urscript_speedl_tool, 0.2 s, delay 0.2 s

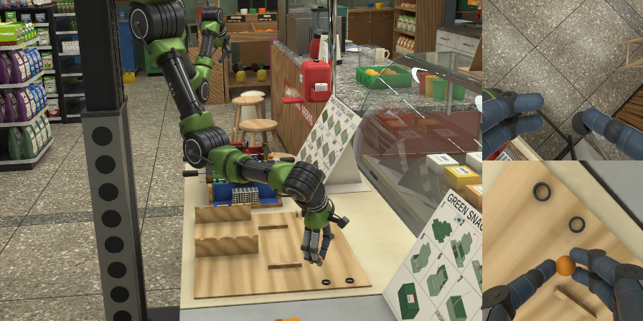R 171 699 1354, 0 100 0, -62 0 -79, 13, tips 0 -14 146, 12 16 147, -12 16 147. L -128 390 2619, -24 94 24, 71 0 71, 36, tips 0 27 129, 12 -26 130, -12 -26 131. Base. Camera 1559, -1 31 95, 100 4 0

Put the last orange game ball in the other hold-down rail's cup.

speedl(in_tool([-0.234, -0.154, -0.063, 0.00, -0.02, -0.25]), a=5) # right
rq_move(254) # right
set_thumb([0.000, 0.000, 0.000]) # right
set_index([0.000, 0.000, 0.000]) # right
set_middle([0.000, -0.003, -0.005]) # right
speedl(in_tool([0.002, 0.001, 0.002, 0.00, 0.00, 0.00]), a=5) # left
rq_move(183) # left
set_thumb([0.000, 0.000, 0.000]) # left
set_index([0.000, 0.000, 0.000]) # left
set_middle([0.000, 0.000, 0.000]) # left
set_base([0.000, 0.000, 0.00])
